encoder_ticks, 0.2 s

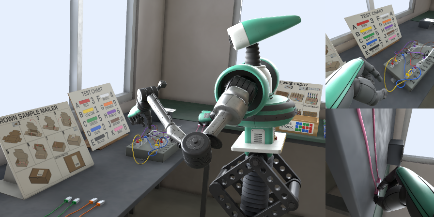R joints 102 88 -147 77 -36 -27 90, 402 -737 13, 16 -78 -60, 99 16 6, 0, tips 13 35 124, 16 58 126, 6 44 67, -10 40 59, -21 40 54. L joints 25 50 -14 124 73 -72 27, 438 135 199, -18 -45 -87, -93 38 -1, 9, tips 15 -30 124, 15 -64 125, 6 -44 74, -10 -40 66, -21 -39 59. Torso joints 261. Base. Camera -196 1688 635, 33 -92 -21, -93 -35 6
3208,3052,378,2924,1633,1744,3077,0,13,35,124,16,58,126,6,44,67,-10,40,59,-21,40,54,2327,2617,1891,3457,2884,1229,2355,9,15,-30,124,15,-64,125,6,-44,74,-10,-40,66,-21,-39,59,261,0,0,2048

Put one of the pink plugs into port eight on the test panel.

3155,3139,547,3004,1778,1788,2847,0,16,48,120,19,43,121,6,44,65,-10,41,57,-21,40,52,2328,2620,1893,3458,2887,1229,2355,9,15,-30,124,15,-64,125,6,-43,74,-10,-40,66,-21,-39,59,260,0,0,2048
